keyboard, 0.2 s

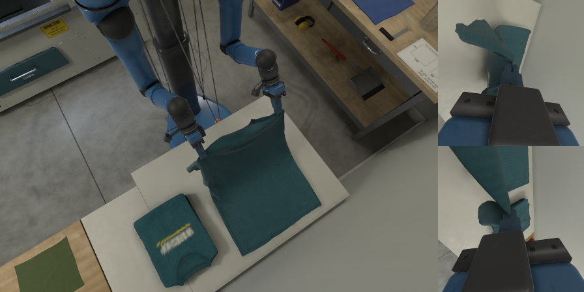R -66 926 254, 34 76 -56, 40 -65 -65, 3. L 251 924 450, 34 76 -56, 39 -65 -65, 2. Base. Camera 1243, 0 95 30, 100 0 0

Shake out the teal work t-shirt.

R> a12 f24 w20 i2 j1 x3 L> a13 f24 w20 i2 j1 x2
